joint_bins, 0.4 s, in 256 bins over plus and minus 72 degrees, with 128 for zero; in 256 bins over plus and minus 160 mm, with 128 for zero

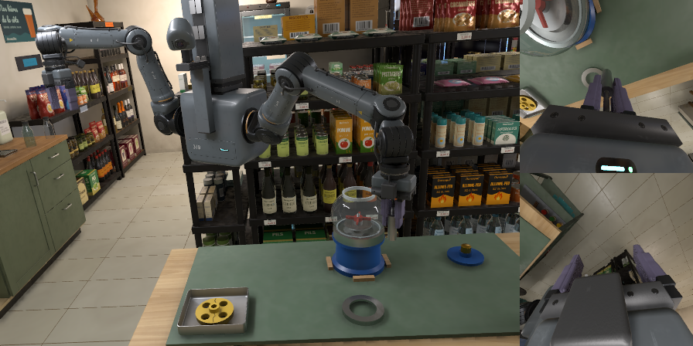R joints 167 -2 145 81 85 81 -129, 428 -345 509, 0 0 -100, 0 -100 0, 94. L joints 141 31 110 77 46 51 145, 315 744 232, 0 1 -100, 6 100 1, 21. Torso joints 755. Base. Camera 1256 967 716, -79 -51 -34, -52 85 -7

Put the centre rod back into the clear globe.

128 128 128 128 128 128 128 255 144 109 116 148 130 136 134 28 128 128 128 128
